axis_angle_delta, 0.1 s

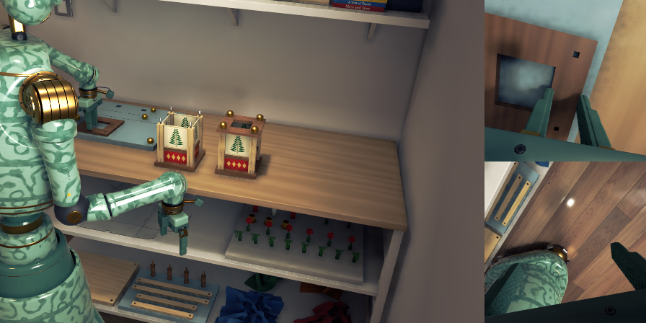R 371 -297 681, 0 0 -100, 0 -100 0, 110. L 380 354 834, 2 -1 -100, -78 -62 -1, 30. Base. Camera -242 -1365 1625, 56 68 -47, 79 -61 6

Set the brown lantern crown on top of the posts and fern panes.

right position: 0.0 0.0 0.0
left position: -0.1 0.0 -0.3; rotation: 0.01 0.72 -0.69 0.7; gripper: 6.2
base: 0.0 0.0 0.0
